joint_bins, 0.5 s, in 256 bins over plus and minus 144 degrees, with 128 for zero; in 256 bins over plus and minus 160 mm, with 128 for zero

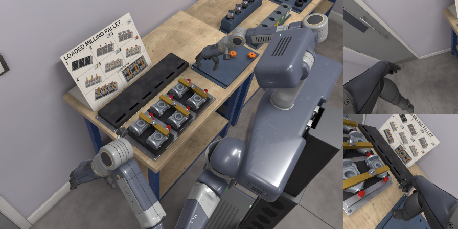R joints 88 99 -109 106 94 -32 -2, 439 -363 108, 0 0 -100, 96 29 0, 58, tips 15 11 124, 23 85 126, 6 83 125, -10 40 66, -21 39 59. L joints 87 87 -60 107 72 -97 31, 403 438 272, -13 7 -99, -93 -35 10, 96, tips 15 12 123, 21 -106 124, 4 -106 125, -13 -107 122, -28 -104 102. Torso joints 615. Base. Camera -4 662 1215, 31 -50 -81, -83 -56 3

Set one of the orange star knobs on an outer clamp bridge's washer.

133 119 135 109 145 112 90 150 128 127 128 128 128 128 128 129 128 128 128 128 128 128 128 128 128 128 128 128 128 128 255 128 128 128 128 128 128 128 128 128 128 128 128 128 128 128 127 128 128 128
